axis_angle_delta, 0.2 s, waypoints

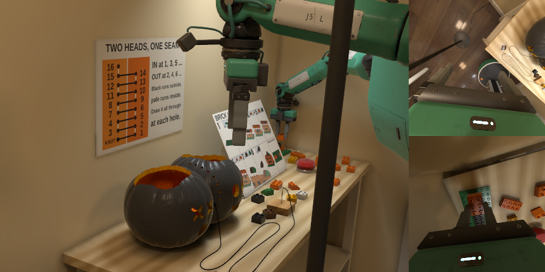R 239 -946 838, 0 1 -100, -82 57 0, 30. L 567 417 1164, 0 0 -100, 0 -100 0, 110. Base. Camera 636 1219 1345, -2 -97 -24, -100 1 5

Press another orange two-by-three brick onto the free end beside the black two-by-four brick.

right position: 0.2 -0.2 -0.4; rotation: 0.70 0.71 0.00 0.1; gripper: 2.0
left position: -0.1 0.0 0.0; rotation: -0.96 -0.27 0.10 0.1
base: 0.0 0.0 0.0
